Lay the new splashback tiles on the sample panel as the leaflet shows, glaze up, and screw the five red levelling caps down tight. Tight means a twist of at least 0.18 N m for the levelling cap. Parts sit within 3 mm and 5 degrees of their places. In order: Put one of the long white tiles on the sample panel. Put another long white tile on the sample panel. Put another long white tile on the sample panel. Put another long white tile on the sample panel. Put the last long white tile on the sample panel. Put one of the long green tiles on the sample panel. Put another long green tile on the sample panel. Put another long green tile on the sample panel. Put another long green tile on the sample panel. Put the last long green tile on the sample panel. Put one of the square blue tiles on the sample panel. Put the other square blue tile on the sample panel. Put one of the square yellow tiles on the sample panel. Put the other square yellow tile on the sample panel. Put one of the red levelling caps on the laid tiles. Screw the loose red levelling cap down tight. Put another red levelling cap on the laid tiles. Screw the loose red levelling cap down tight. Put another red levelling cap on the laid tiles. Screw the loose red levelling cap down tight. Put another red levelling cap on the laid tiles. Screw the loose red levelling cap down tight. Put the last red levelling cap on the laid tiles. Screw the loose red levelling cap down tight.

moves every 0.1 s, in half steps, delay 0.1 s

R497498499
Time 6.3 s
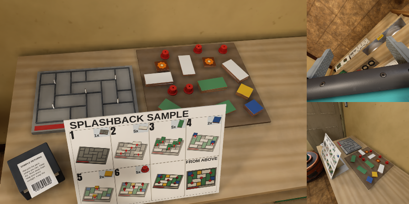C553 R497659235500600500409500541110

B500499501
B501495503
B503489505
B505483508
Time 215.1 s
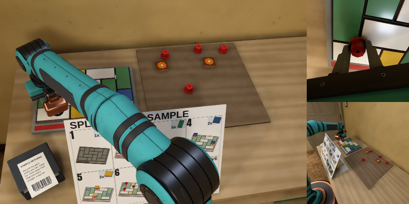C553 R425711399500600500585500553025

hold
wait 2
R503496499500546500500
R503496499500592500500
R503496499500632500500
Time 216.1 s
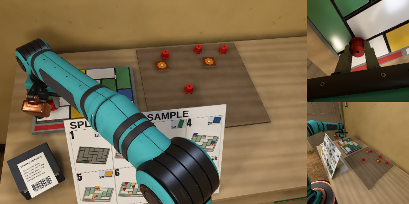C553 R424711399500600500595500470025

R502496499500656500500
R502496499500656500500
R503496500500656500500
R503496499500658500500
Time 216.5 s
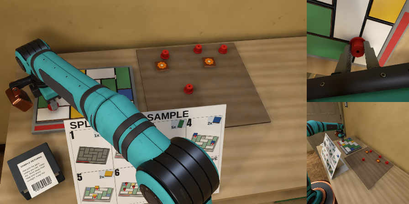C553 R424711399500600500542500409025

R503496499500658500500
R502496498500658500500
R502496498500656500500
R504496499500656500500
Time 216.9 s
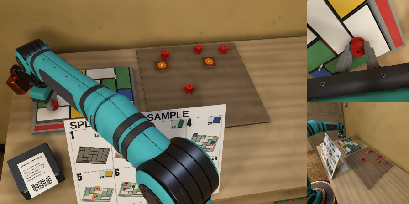C553 R424711399500600500460500408025

R503496498500656500500
R503496497500656500500
R503496500500656500500
R503496499500656500500
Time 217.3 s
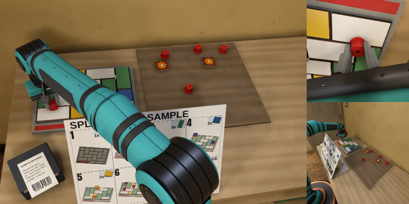C553 R425711399500600500405500468025

R502496499500656500500
R502496498500656500500
R502496498500656500500
R502496499500658500500
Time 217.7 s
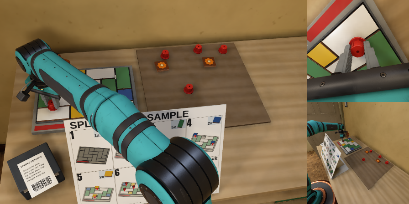C553 R425711399500600500412500548025

R502496499500658500500
R501496499500658500500
R503496499500656500500
R503496499500656500500
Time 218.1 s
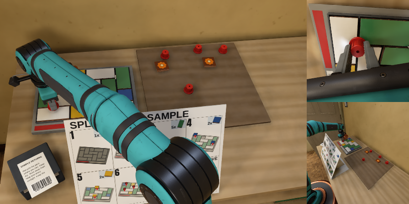C553 R425711399500600500477500597025

R502496498500648500500
R502496498500610500500
hold
R502496499500528500500
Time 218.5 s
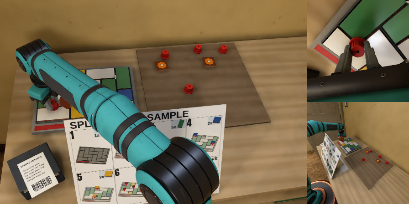C553 R425711399500600500548500588025

hold
hold
hold
R502496499500500500514
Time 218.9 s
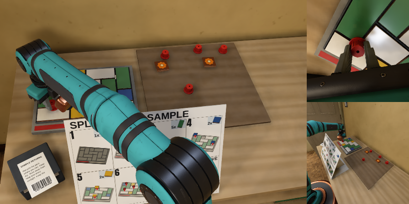C553 R425711399500600500554500584025

R502496499500500500507
hold
hold
R502498499500494500500
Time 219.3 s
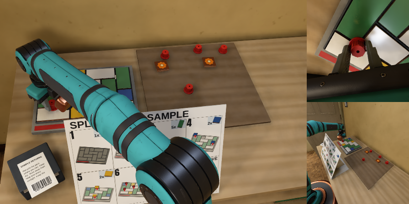C553 R424711399500600500554500584032

R502498499500458500500
R502498499500416500500
R503496498500380500500
R504496498500364500500
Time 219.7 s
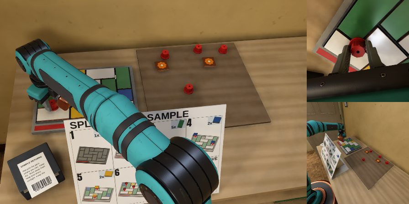C553 R424711399500600500532500595032

R504496499500358500500
R502496500500356500500
R502498498500356500500
R501498498499356502500
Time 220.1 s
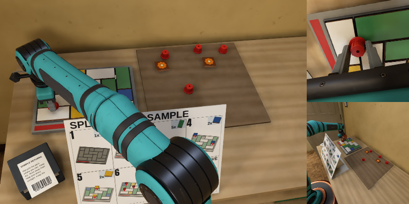C553 R425711399500600499458501591032

R501498498501356503500
R501496498502356501500
R503496500501356502500
R504496498500354500500
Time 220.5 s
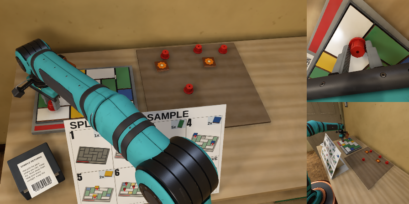C553 R424711399500600500407500536032

R504496499500354500500
R502498498500362500500
R502496498500398502500
hold
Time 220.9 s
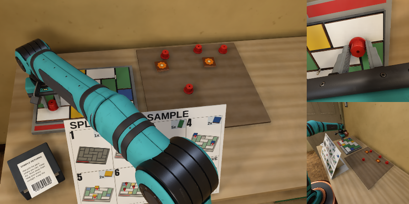C553 R425711399501600500407501462032

hold
R503498499500492500484
hold
hold
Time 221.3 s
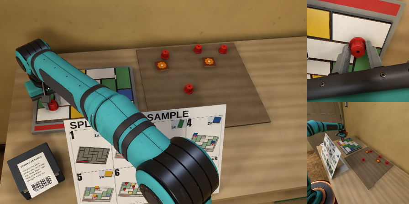C553 R425711399500600500415500447025

hold
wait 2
R503498499500546500500
R503498499500592500500
R503498499500630500500
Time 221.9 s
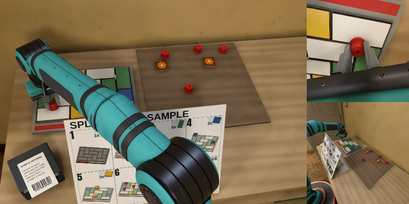C553 R425711399500600500411500455025

R503498499500644500500
R502498500500650500500
R502498500500652500500
R502498500500654500500
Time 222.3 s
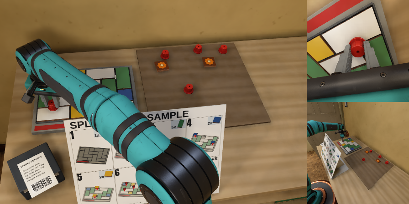C553 R424711399500600500404500529025

R502498499500654500500
R502498499500654500500
R503498500500654500500
R503498499500654500500
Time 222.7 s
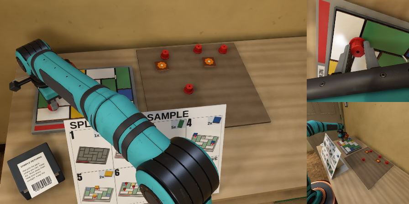C553 R424711399500600500456500590025

R503498499500646500500
R502498498500610500500
hold
R502498500500528500500
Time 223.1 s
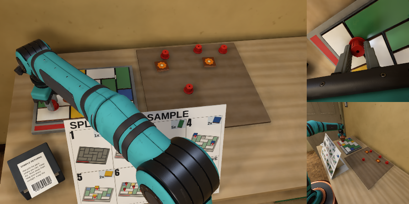C553 R425711399500600500525500597025

hold
hold
hold
R502498499500502500515
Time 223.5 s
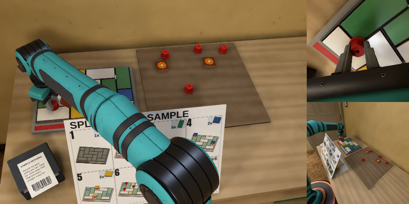C553 R425711399500600500531500595025

R502498499500502500511
hold
hold
R501494497
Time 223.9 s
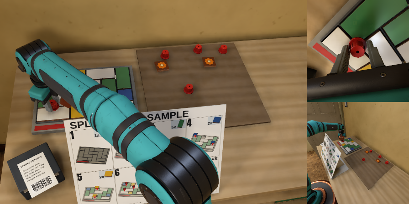C553 R425711399500600500532500595035

R501486497
R502472499
R506446500500498500500
R518424502500490500500
R553418512501468502500
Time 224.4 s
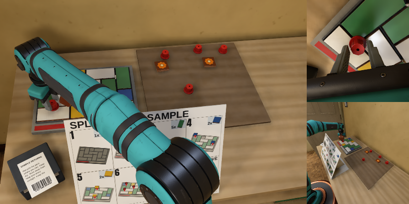C553 R425707399500600500531500595035

R592428519500442500500
R625450529500422500500
R643470531500410500500
R649486533500404500500
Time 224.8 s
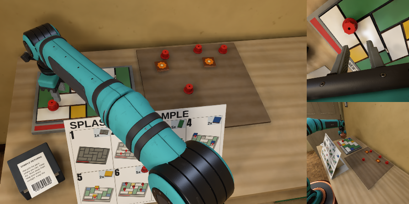C553 R438697402500600500503500600035

R653494534500402500500
R653496532500402500500
R653498533500402500500
R654498533501402498500
